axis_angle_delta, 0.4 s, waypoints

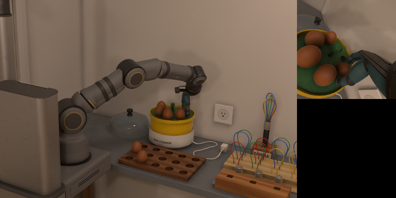R 591 -220 992, 0 0 -100, 82 57 0, 49, tips 13 8 105, 18 70 105, 3 70 106. Base. Camera -1159 -934 1701, 84 43 -33, 47 -88 3

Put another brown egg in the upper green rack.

position: -3.4 1.7 5.5; rotation: -0.16 -0.05 0.99 0.3; gripper: 5.2; thumb: 0.0 -0.1 0.0; index: 0.0 0.2 0.0; middle: 0.0 0.2 0.0
base: 0.0 0.0 0.0
